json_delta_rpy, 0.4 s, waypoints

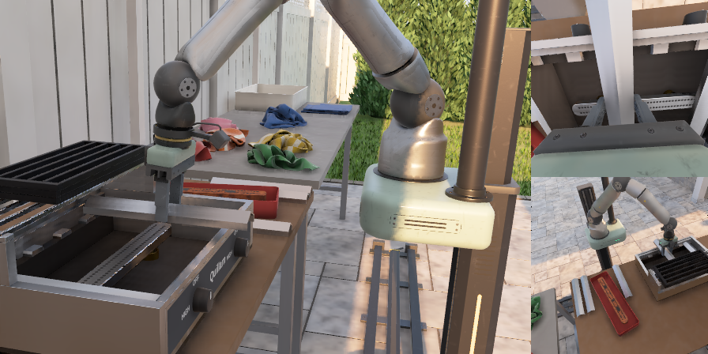R 471 374 127, 8 -1 -100, 1 100 0, 50. Camera 111 1259 441, 20 -95 -26, -98 -21 3

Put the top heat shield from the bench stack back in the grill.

{"arm": {"position": {"x": 69.5, "y": 132.1, "z": 0.4}, "rotation": {"roll": 0.2, "pitch": -0.3, "yaw": 0.1}, "grip": 0.36}}
